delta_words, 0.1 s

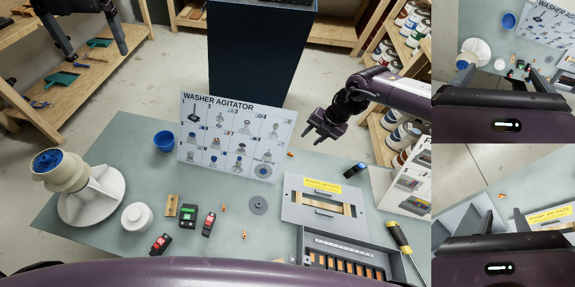R 355 594 449, -16 98 11, 79 19 -58, 42. L -253 221 406, 0 100 0, 100 0 -5, 110. Base. Camera 1465, 0 81 58, 100 0 0

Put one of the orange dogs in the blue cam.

R right 5 down 54 near 5 tipaway 0 L down 1 tipaway 0 B500500500
